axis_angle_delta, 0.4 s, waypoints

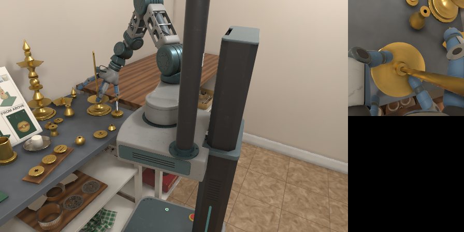R 493 -239 37, 39 35 -85, 53 -84 -10, 46, tips 0 -45 157, 97 0 156, 0 20 157, -97 0 156. Base. Camera -184 729 579, 24 -84 -49, -95 -30 6

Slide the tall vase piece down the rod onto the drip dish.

position: -0.4 -0.6 2.4; gripper: 5.4; thumb: 0.0 0.0 -0.1; index: 0.0 0.0 0.0; middle: 0.0 0.9 0.1; ring: 0.0 0.0 0.0
base: 0.0 0.0 0.0
